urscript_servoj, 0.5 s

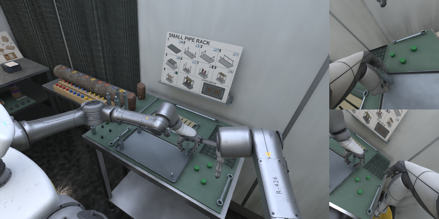R joints 41 107 -26 109 -84 64 -155, 519 -431 205, 0 0 -100, 100 0 0, 104, tips 9 -10 133, 25 112 135, 7 113 135, -11 113 131. L joints 81 8 -64 81 62 -63 28, 629 -263 54, -1 -4 -100, -50 86 -2, 32, tips 14 -25 134, 26 -73 135, 7 -73 135, -11 -46 67. Torso joints 660. Base. Camera 40 -458 745, 70 39 -60, 52 -85 4
servoj([0.7101, 1.8606, -0.4471, 1.8948, -1.4691, 1.1189, -2.7039]) # right
rq_move(0) # right
set_thumb([0.009, -0.010, 0.133]) # right
set_index([0.025, 0.112, 0.135]) # right
set_middle([0.007, 0.113, 0.135]) # right
set_ring([-0.011, 0.113, 0.131]) # right
servoj([1.4208, 0.1482, -1.1130, 1.4067, 1.0785, -1.0938, 0.4920]) # left
rq_move(177) # left
set_thumb([0.014, -0.025, 0.134]) # left
set_index([0.026, -0.073, 0.135]) # left
set_middle([0.007, -0.073, 0.135]) # left
set_ring([-0.011, -0.046, 0.067]) # left
set_torso([0.660])
set_base([0.000, 0.000, 0.0000])

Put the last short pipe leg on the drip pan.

servoj([0.7081, 1.8620, -0.4480, 1.8961, -1.4691, 1.1156, -2.7034]) # right
servoj([1.4437, 0.1582, -1.1089, 1.4143, 1.0998, -1.1020, 0.4982]) # left
rq_move(181) # left
set_thumb([0.014, -0.027, 0.134]) # left
set_index([0.025, -0.074, 0.135]) # left
set_ring([-0.011, -0.044, 0.071]) # left
set_base([0.000, 0.000, -0.0003])
